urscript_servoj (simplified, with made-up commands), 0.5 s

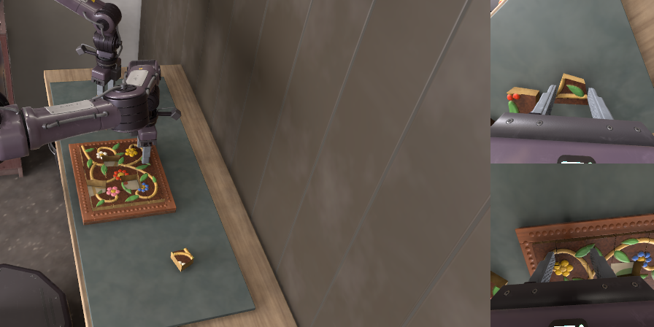R joints 92 -4 -111 68 -71 9 -13, 501 56 66, 1 0 -100, -7 -100 0, 61. L joints 98 63 -119 96 -67 1 80, 462 367 53, 0 0 -100, 67 74 0, 54. Torso joints 787. Base. Camera 96 -1156 1245, 40 63 -67, 91 -38 18
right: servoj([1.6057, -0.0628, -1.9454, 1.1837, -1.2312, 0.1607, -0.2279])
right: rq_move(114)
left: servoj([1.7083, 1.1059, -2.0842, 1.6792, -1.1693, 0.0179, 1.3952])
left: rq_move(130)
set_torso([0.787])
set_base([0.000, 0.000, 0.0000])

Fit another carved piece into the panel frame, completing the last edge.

right: servoj([1.6575, 0.1595, -1.9403, 1.3979, -1.2263, 0.1366, -0.2993])
left: servoj([1.8314, 1.0846, -2.0716, 1.8308, -1.2806, 0.0494, 1.3088])
left: rq_move(153)
set_torso([0.784])
set_base([0.000, 0.000, -0.0002])
